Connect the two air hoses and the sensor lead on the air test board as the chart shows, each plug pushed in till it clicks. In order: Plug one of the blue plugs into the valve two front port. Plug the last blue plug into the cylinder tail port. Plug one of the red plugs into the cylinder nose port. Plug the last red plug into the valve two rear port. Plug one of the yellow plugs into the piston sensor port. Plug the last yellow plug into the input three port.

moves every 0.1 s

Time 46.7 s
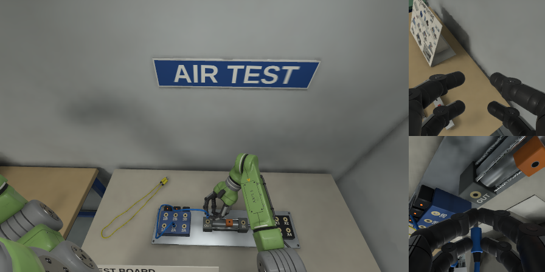C547 R507683317452579461563500422000t518497645i518507646m482510646r482488646e547636265 L332582332438564545559500581026t518521646i518479647m482479647r482521647e401608281

hold
hold
hold
hold
hold
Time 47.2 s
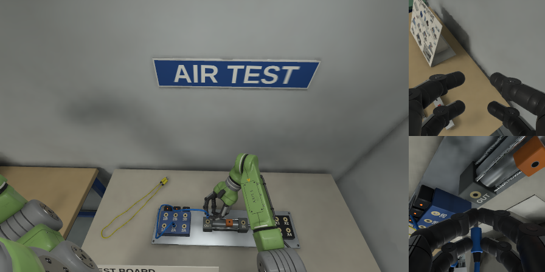C547 R507683317452579461563500422000t518497645i518507646m482510646r482488646e547636265 L332581332438564545559500581026t518521646i518479647m482479647r482521647e401608281

hold
Rt500501497i500493495
Rt500486501i500507500
Rt500476506i500515505
Rt500476505i500515505
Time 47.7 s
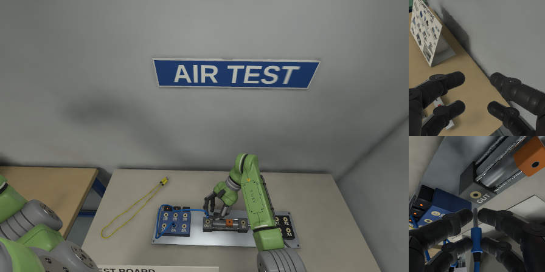C547 R507683317452579461563500422012t518484648i518512647m482510646r482488646e547636265 L332581332438564545559500581026t518521646i518479647m482479647r482521647e401608281

Rt500476503i500515504
Rt500475501i500516503
Rt500475499i500516502
Rt500475496i500516501
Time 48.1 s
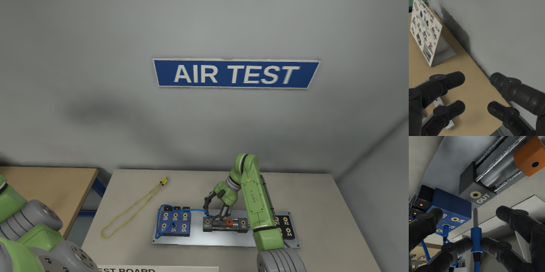C547 R507683317452579461563500422065t518451651i518532652m482510646r482488646e547636265 L332581332438564545559500581026t518521646i518479647m482479647r482521647e401608281

Rt500475494i500516500
Rt500476492i500516499
Rt500480492i500516498
Rt500485493i500516498
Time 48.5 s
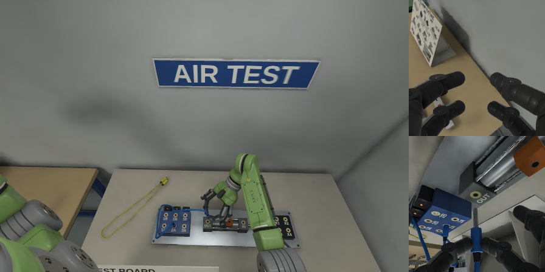C547 R507683317452579461563500422115t518420642i518551651m482510646r482488646e547636265 L332581332438564545559500581026t518521646i518479647m482479647r482521647e401608281

hold
hold
hold
hold
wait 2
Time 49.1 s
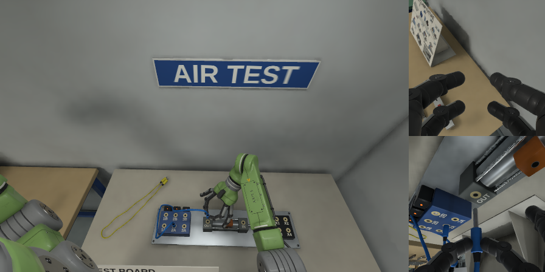C547 R507683317452579461563500422126t518412638i518562650m482510646r482488646e547636265 L332581332438564545559500581026t518521646i518479647m482479647r482521647e401608281

hold
hold
hold
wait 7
R501501499
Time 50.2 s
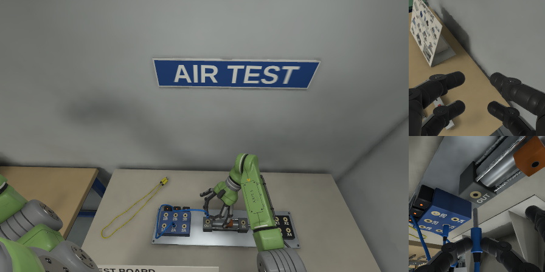C547 R507683317452579461563500422126t518412638i518562650m482510646r482488646e547636265 L332581332438564545559500581026t518521646i518479647m482479647r482521647e401608281

R501504499500499501500
R501505499
R500505498499500501500
R500505498
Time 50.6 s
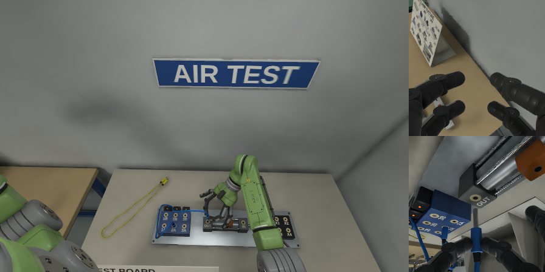C547 R507685317452578460563500423126t518412638i518562650m482510646r482488646e547637265 L332581332438564545559500581026t518521646i518479647m482479647r482521647e401608281

R500505499
R501505499500500501500
R501505498499500501500
R501506498
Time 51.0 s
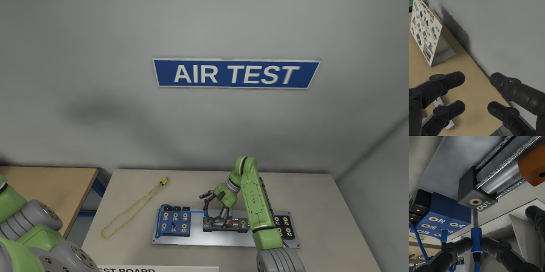C547 R507687317451577459563499423126t518412638i518562650m482510646r482488646e548637265 L332581332438564545559500581026t518521646i518479647m482479647r482521647e401608281

R501506499
R501504499
R501503499
R501503499
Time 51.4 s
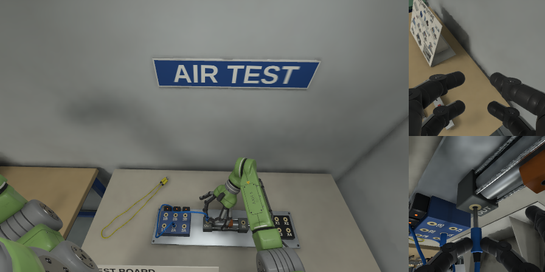C547 R507689316451577459563499423126t518412638i518562650m482510646r482488646e547638265 L332581332438564545559500581026t518521646i518479647m482479647r482521647e401608281

R501504500
R502504500
R502504500
hold
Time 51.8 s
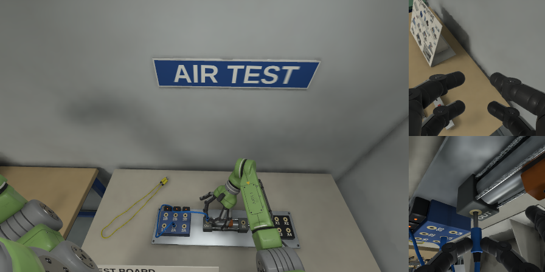C547 R507691317451577459563499423126t518412638i518562650m482510646r482488646e547638266 L332581332438564545559500581026t518521646i518479647m482479647r482521647e401608281

hold
hold
R501500499
R501502499
R501505500
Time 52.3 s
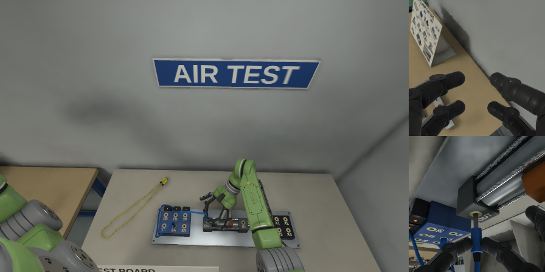C547 R507692317451577459563499423126t518412638i518562650m482510646r482488646e548638266 L332581332438564545559500581026t518521646i518479647m482479647r482521647e401608281

R501507500
R501508499
R501509498
R501508499
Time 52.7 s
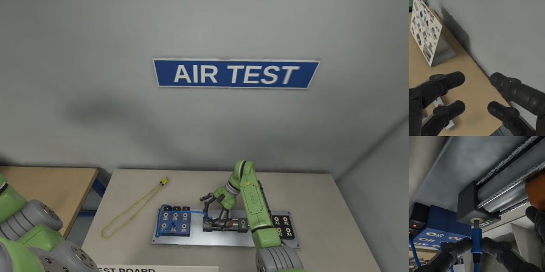C547 R507694317451577459563499423126t518412638i518563650m482510645r482488646e547639267 L332581332438564545559500581026t518521646i518479647m482479647r482521647e401608281

R501510498t500494497i500516494
R501512498
R501513498t500494497i500516494
R501512498t500494496i500515492
